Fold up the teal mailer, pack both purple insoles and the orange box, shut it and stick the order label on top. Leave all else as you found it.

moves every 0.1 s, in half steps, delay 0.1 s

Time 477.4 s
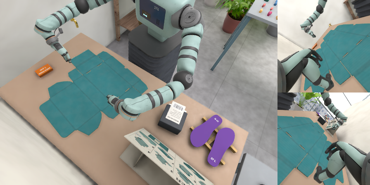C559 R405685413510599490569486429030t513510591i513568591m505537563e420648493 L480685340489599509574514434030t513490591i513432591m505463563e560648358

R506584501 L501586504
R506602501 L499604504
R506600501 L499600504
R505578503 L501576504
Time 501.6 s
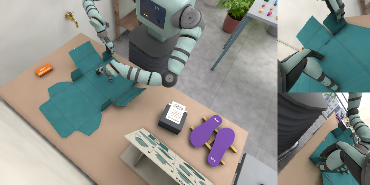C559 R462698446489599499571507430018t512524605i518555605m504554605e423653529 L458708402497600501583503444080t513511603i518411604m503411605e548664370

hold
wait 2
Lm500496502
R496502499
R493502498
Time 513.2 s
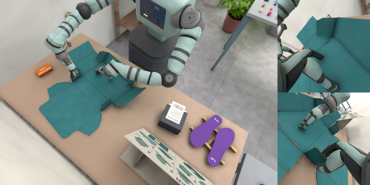C559 R413696397489599498571507430026t513520604i518559605m503559605e426648479 L458708402497600501583503445080t513509602i518411604m504410606e548664370

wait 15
Lm502514502
hold
hold
hold
Lm503514503
hold
hold
Lt498496500
hold
hold
Lm502514504
hold
hold
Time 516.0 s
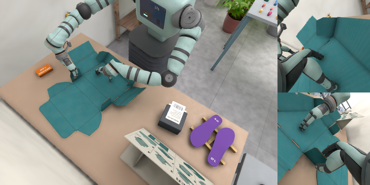C559 R413696397489599498571507430026t513520604i518559605m503559605e426648479 L458708402497600501583503445080t513509602i518411604m503410605e547664370

R500502498t500505500i500495500m500495500
R497502497500498500500
Ri500494500m500495500 Lt499497501
R500502498t500504500i500494500m500495500
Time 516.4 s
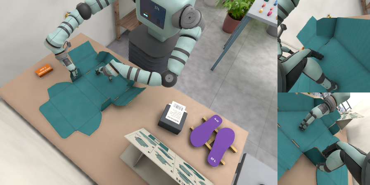C559 R413696396489599498572507431019t513524604i518554606m503555605e426648478 L458708402497600501583503444080t513509602i518411604m503410606e548664370

R500502498t500503500i500494500m500495500
Rt500503500i500494500m500495500 Lm503514502
Rt500504500i500494500m500494500 Lm503513502
Ri500494500m500495500 Lt500497500
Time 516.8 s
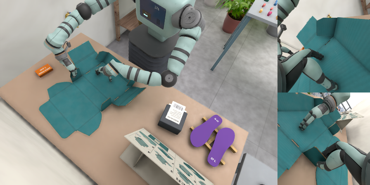C559 R413696396489599498572507431010t513527604i518549606m503550605e426648478 L458708402497600501583503445080t513509602i518411604m503411606e547664370

Rt500504500i500495499m500494499
Rt500504500i500496499
Rt500501500m500499500
Rt501511496i499491497m501497499
R503498505t502522489i498484492m501493496
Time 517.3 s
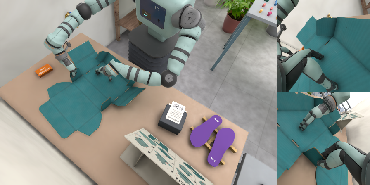C559 R413696396489599498572507431001t513530605i518543606m503544605e426648478 L458708402497600501583503444080t513509602i518411604m504410605e547664370

R509492510497498503500t504530484i497479489m501490494
R514486517495498505500t504528485
R520484524495500505500t504528485i498479489
R526486531493500506500 Lm502513503
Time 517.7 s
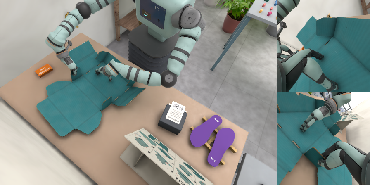C559 R415694398486599496572507431000t513532604i518542605m506542604e424649482 L458708402497600501583503444080t513509602i518411604m504410605e547664370

R531488534491500506500
R536492537491498506500
R536498539493498506500 Lm500513503
R536508539493498506500
